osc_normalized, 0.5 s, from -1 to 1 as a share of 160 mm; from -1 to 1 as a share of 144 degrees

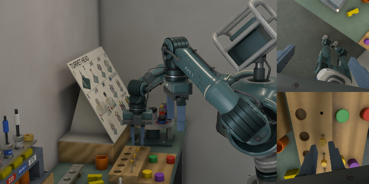R 462 -49 1091, 1 0 -100, -98 -18 -1, 23. L 279 320 1293, -1 0 -100, 34 -94 0, 110. Base. Camera 152 1551 1670, 18 -96 -23, -98 -18 -1

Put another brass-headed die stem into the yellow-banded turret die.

[0.009, -0.001, -0.149, 0.000, 0.000, 0.000, 0.58, 0.000, 0.000, 0.000, 0.000, 0.000, 0.000, -1.00, 0.000, 0.000, 0.000]
